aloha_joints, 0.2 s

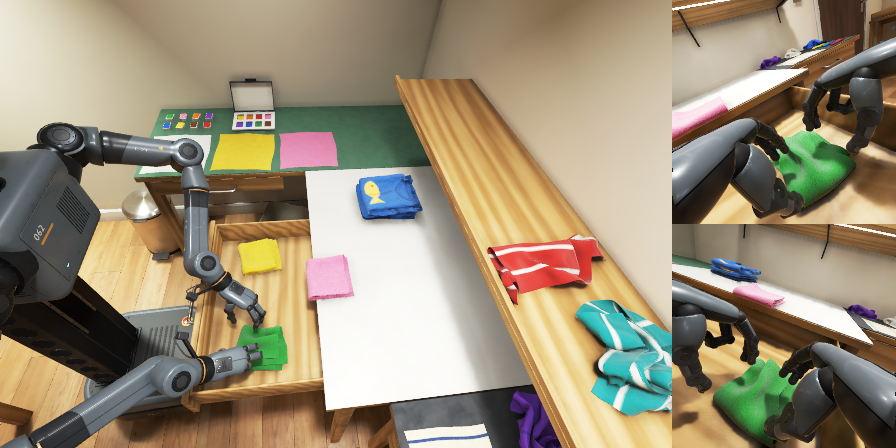R joints -5 70 -36 120 18 -26 72, 484 -239 754, 9 37 -92, 99 1 10, 56, tips 17 11 124, 27 83 125, 6 83 124, -13 40 67. L joints 67 29 -102 99 9 -44 114, 491 -143 751, -2 -32 -95, -94 32 -9, 56, tips 17 -10 124, 27 -83 125, 6 -83 125, -13 -40 66. Torso joints 602. Base. Camera 656 -577 1721, 14 62 -77, 99 -15 5
[1.172, 0.515, -1.781, 1.733, 0.162, -0.774, 1.996, 0.59, 0.017, -0.010, 0.124, 0.027, -0.083, 0.125, 0.006, -0.083, 0.125, -0.013, -0.040, 0.066, -0.088, 1.225, -0.629, 2.100, 0.315, -0.456, 1.250, 0.59, 0.017, 0.011, 0.124, 0.027, 0.083, 0.125, 0.006, 0.083, 0.124, -0.013, 0.040, 0.067, 0.602, 0.000, 0.000, 0.000]

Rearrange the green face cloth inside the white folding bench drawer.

[1.187, 0.551, -1.773, 1.784, 0.141, -0.803, 1.996, 0.59, 0.017, -0.010, 0.124, 0.027, -0.084, 0.125, 0.006, -0.083, 0.124, -0.013, -0.041, 0.066, -0.109, 1.256, -0.600, 2.127, 0.274, -0.437, 1.296, 0.58, 0.017, 0.010, 0.123, 0.027, 0.083, 0.125, 0.006, 0.084, 0.124, -0.013, 0.040, 0.067, 0.603, 0.000, 0.000, 0.000]
